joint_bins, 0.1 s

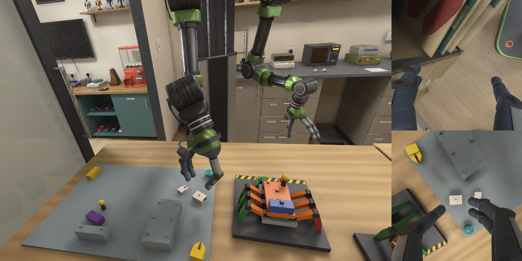R joints 27 3 115 23 -90 128, 479 -402 941, -1 -18 -98, -89 -45 9, 42, tips 0 -30 146, 12 29 147, -12 29 147. L joints 0 -25 117 0 -107 0, 330 221 798, 42 0 -91, -91 0 -42, 126, tips 0 75 145, 12 -74 147, -12 -74 147. Torso joints 672. Base. Camera 841 -559 1312, -80 35 -48, 44 89 -8

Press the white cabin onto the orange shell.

131 128 124 133 130 128 86 128 128 128 128 128 128 128 128 128 128 128 128 128 128 128 255 128 128 128 128 128 128 128 128 128 128 128 128 128
